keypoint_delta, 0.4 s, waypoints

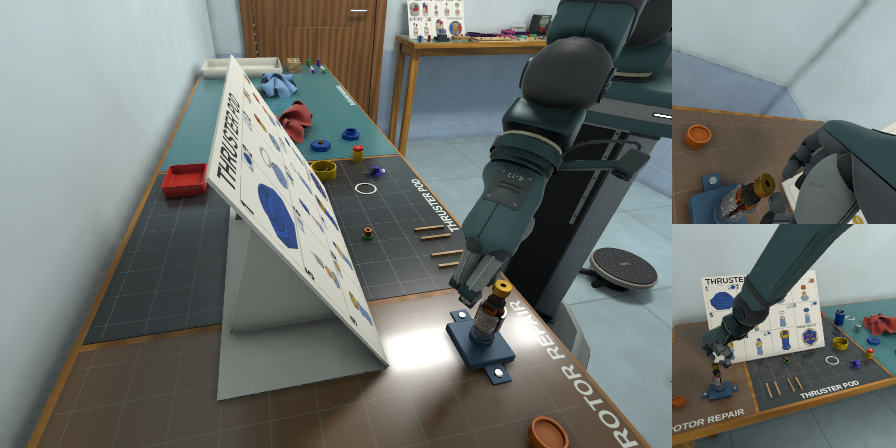R 158 279 258, -5 100 -5, -66 -7 -74, 10, tips 18 29 107, 18 64 107, 6 43 74. Base. Camera 370, 1 59 81, 100 -2 0

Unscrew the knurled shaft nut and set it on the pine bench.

R524497501496500496503501501t500501499i500500500m500500500 B500500500
